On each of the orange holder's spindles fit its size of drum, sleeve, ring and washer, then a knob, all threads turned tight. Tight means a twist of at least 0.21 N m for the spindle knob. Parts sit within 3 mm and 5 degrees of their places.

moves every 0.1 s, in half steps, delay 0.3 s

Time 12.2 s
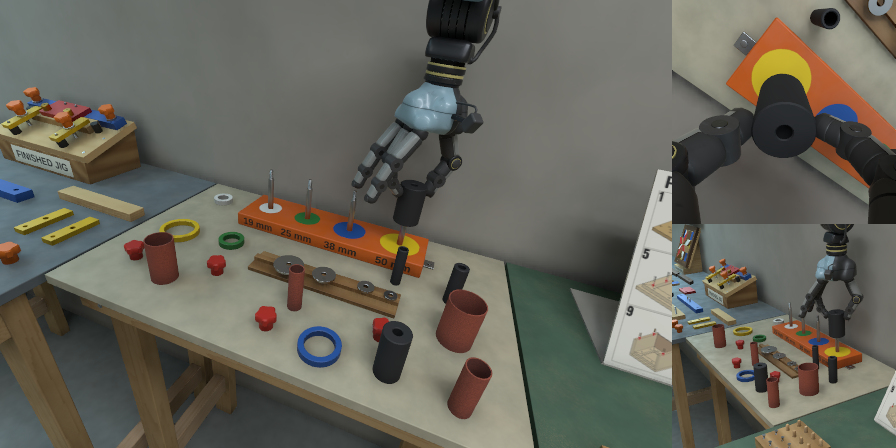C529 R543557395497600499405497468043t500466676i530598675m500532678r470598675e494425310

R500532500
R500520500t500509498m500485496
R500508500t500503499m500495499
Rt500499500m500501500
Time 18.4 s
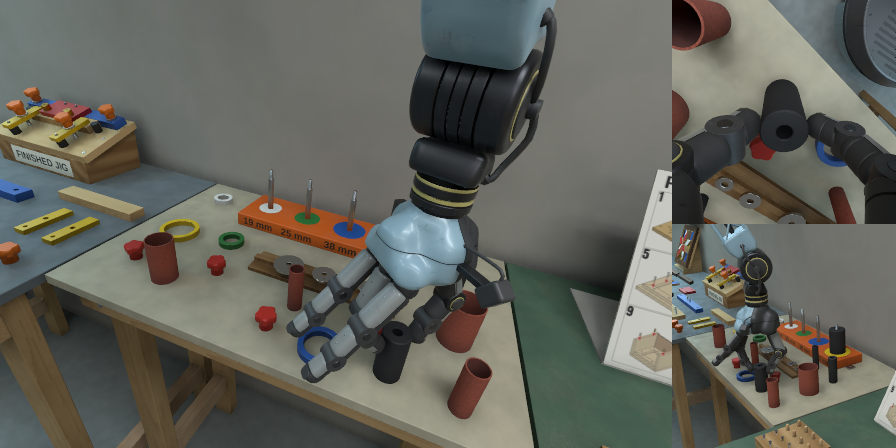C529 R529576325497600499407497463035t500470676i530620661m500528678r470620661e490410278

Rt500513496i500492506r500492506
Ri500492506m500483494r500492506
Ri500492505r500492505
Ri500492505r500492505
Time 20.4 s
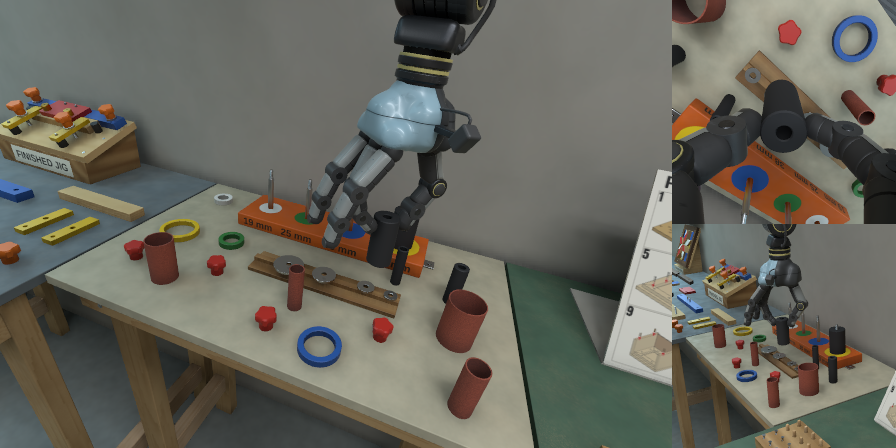C529 R524551357497600498407497462030t500472675i530594676m500525677r470594676e479403287

R483476609
R485480607
R486486603
R487494589
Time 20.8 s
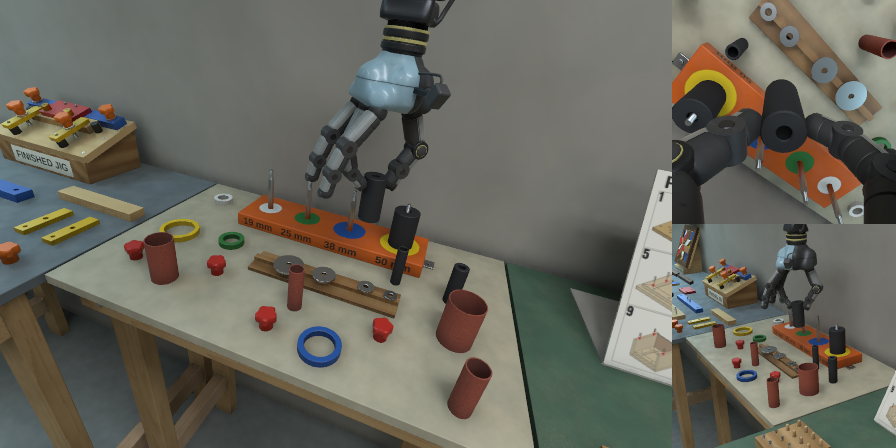C529 R521545378497600498408496462030t500472675i530594676m500525677r470594676e479407297

R490502565
R494506537
R498504516
hold
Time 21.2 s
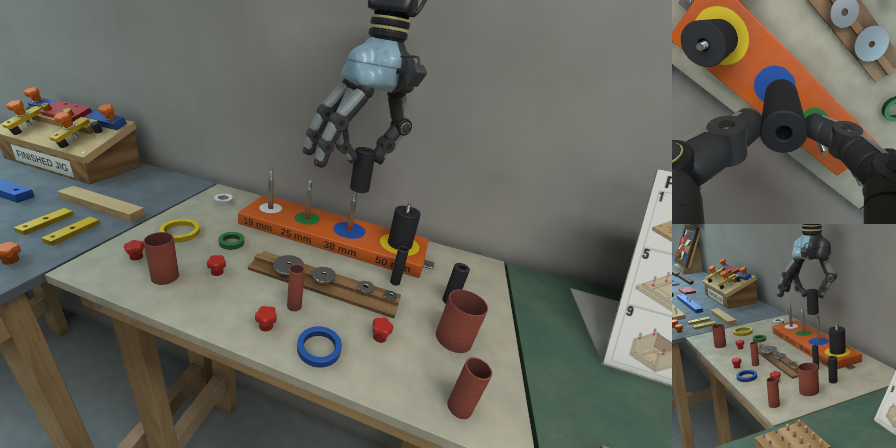C529 R518542399497600498408496461030t500472675i530594676m500525677r470594676e481413309

hold
hold
R500504498
R502510496500500502500
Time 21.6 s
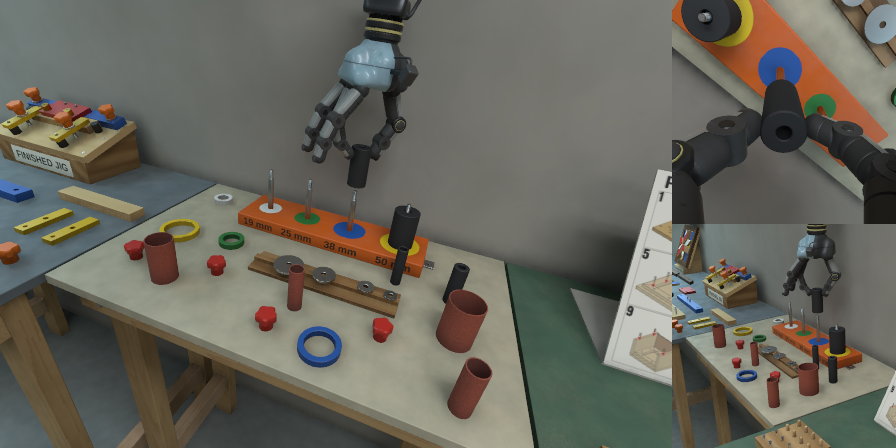C529 R517543404497600498408497461030t500472675i530594676m500525677r470594676e481415313

R502518496
R502520498
R498522500
R498522500
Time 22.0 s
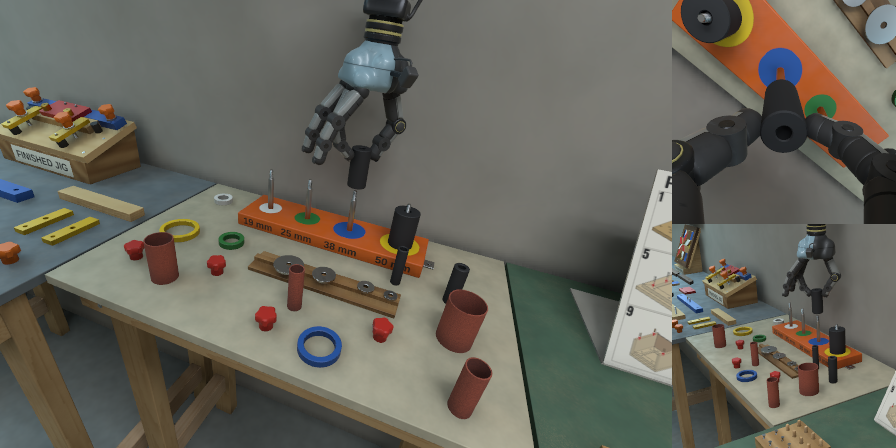C529 R517544404497600499408496461030t500472675i530594676m500525677r470594676e482415312

R500524500
R500522500
R500514500
hold
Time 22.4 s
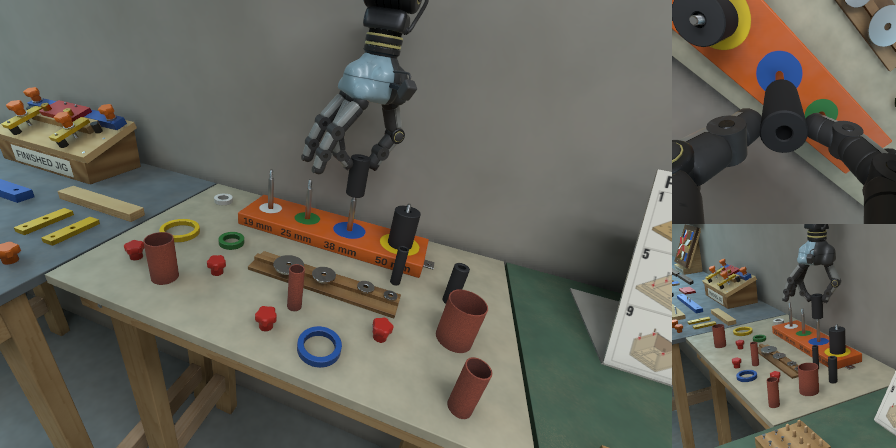C529 R517549404496600499408496461031t500472675i530594676m500526677r470594676e483417314

R500500500
hold
hold
R500516500
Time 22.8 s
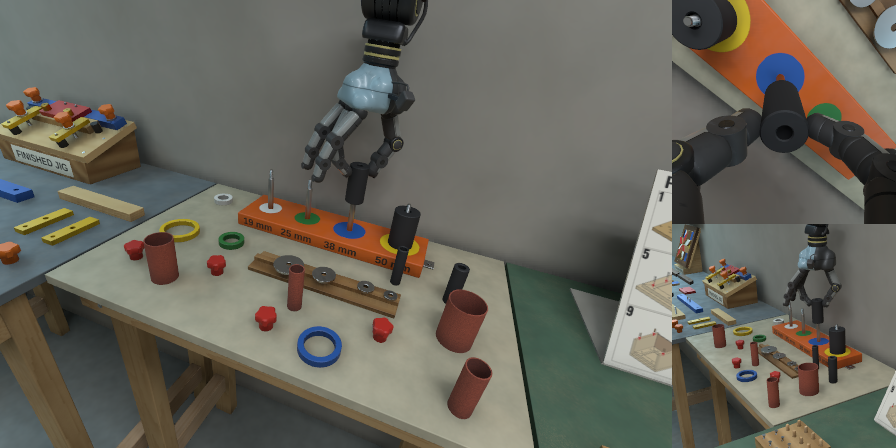C529 R517552404496600499408496461031t500472675i530594676m500526677r470594676e484419315

R500534498
R502554500
R502558500
R500556500
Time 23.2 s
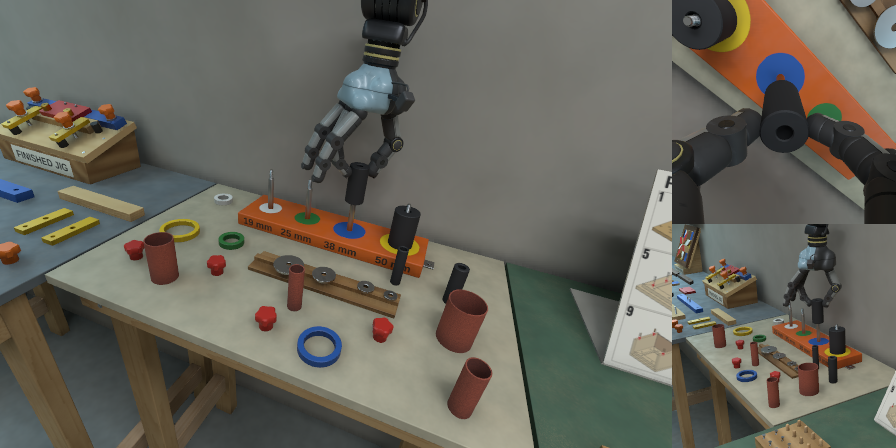C529 R517553404496600499408496461032t500471675i530594676m500526677r470594676e484419315

R500548498
R502534498
R502522498t500509498m500486496
R502510498t500503499m500495499
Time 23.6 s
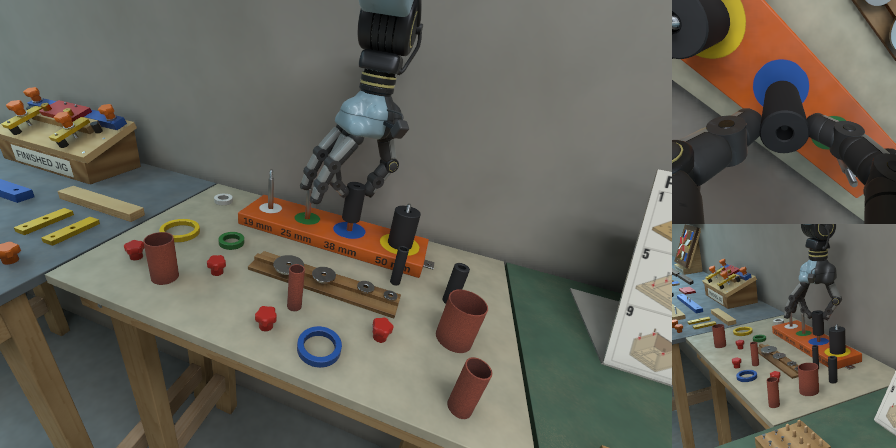C529 R517564404496600499408495461032t500472675i530594676m500526677r470594676e488424318

Rt500499500m500499500
Rm500501500
Rt500499500
Rt500499500
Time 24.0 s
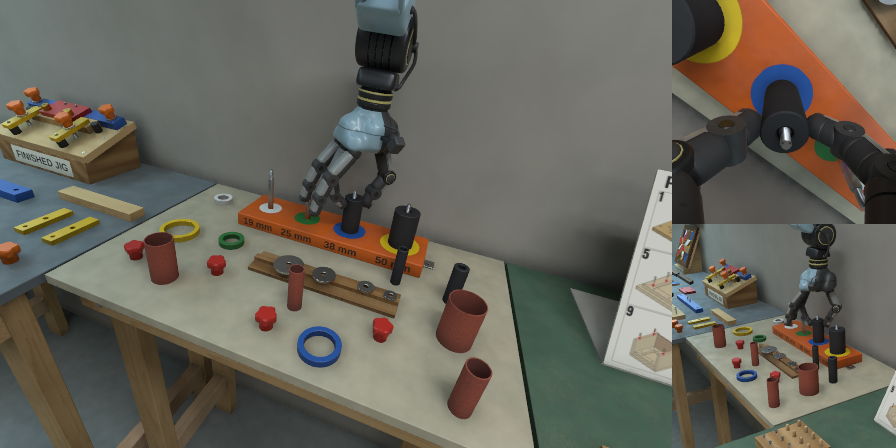C529 R517569404496600499408496461032t500471675i530594676m500527678r470594676e489427320

Rt500496500i500504498m500502500r500504498
Rt500496500m500503499
Rm500504499
Ri500509496m500502500r500509496
Rt500499500i500514493r500514493
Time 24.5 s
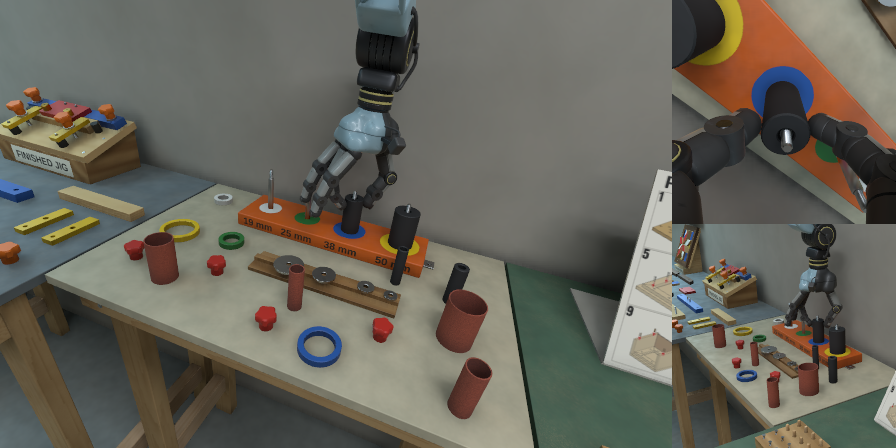C529 R518569403496600499408496461037t500469675i530595676m500529678r470595676e489427320

Ri500520488r500520488
Rt500499500i500518488r500518488
Ri500513490r500513490
Ri500507494r500507494
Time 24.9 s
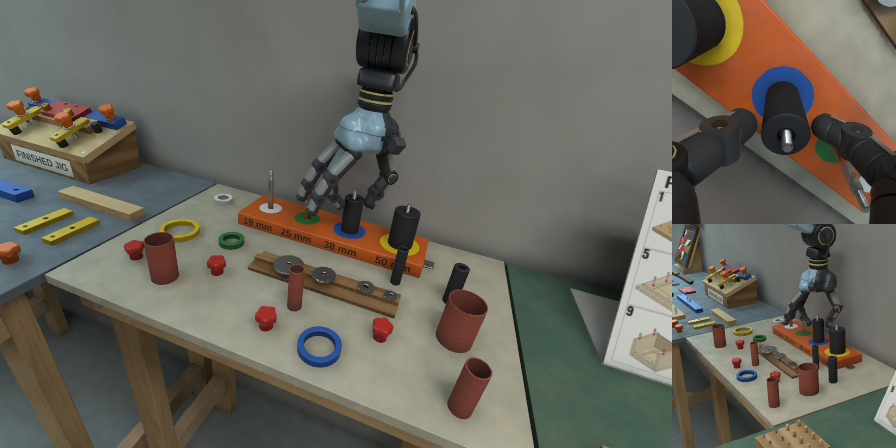C529 R518569403496600499408496461043t500466675i530604671m500533678r470604671e489427320

Ri500503497r500503497
R498488500m500501500
R498470500i500503497r500503497
R500448498t500503500i500504496m500497500r500504496
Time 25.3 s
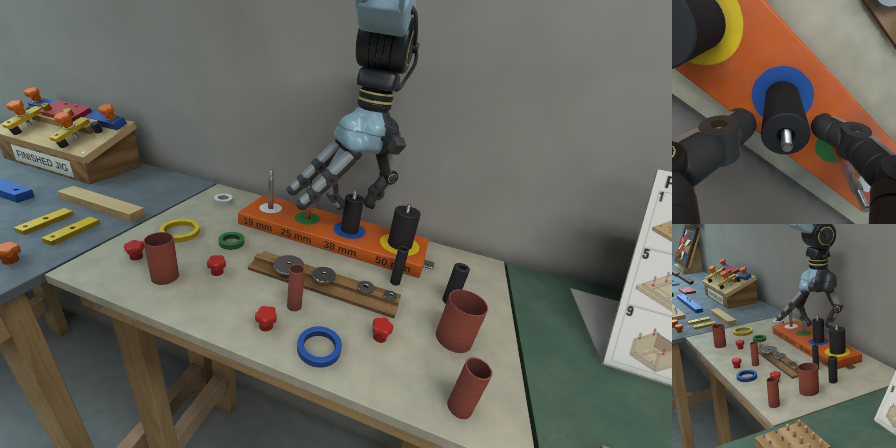C529 R518569404496600499408496461044t500466675i530621660m500532678r470621660e489427320

R502436496t500504500m500496500
R516442484m500496500
R541462463t500501500
R565486441t500505499i500503497m500492498r500503497
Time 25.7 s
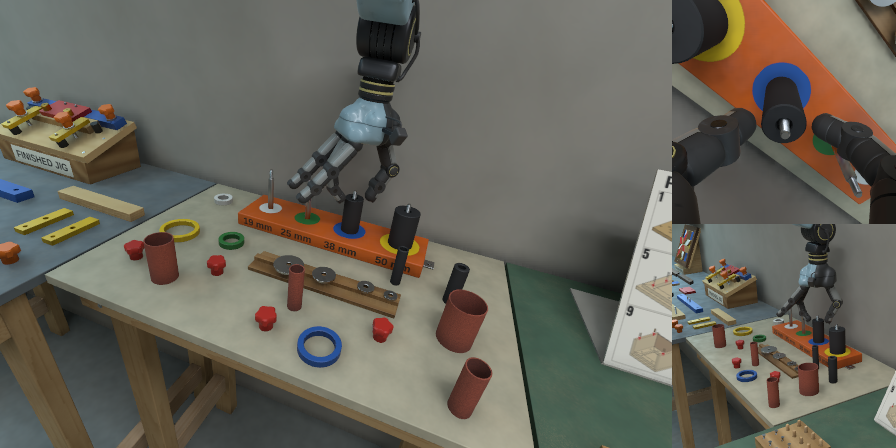C529 R518564403496600499408496461044t500466675i530620662m500533678r470620662e487424318

R579500427500498500500t500501500i500505495m500499500r500505495
R584508421t500504500i500504496m500494499r500504496
R584512419t500499501i500506495m500502501r500506495
R584518421t500495501m500506501
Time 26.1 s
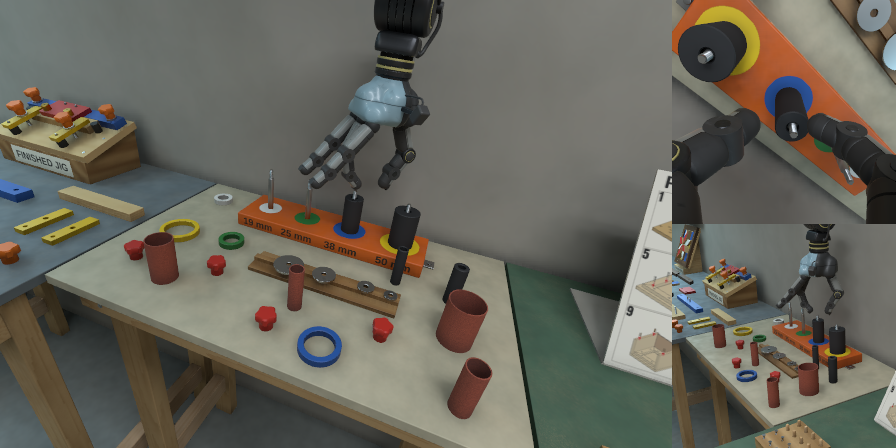C529 R525555397496600499408496461036t500469675i530619662m500528677r470619662e488420311

R584522421498498500500t500494501i500503497m500508501r500503497
R582526423t500500501i500503497m500501500r500503497
R579528427t500502500m500498500
R566528439
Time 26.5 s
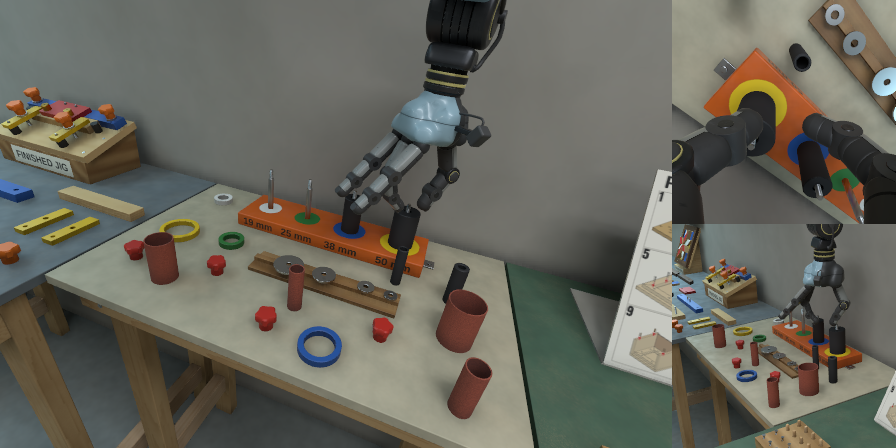C529 R542558381496600499408496460033t500470676i530622660m500526678r470622660e494421302

R548528455
R525522475
R511512491
R502502498
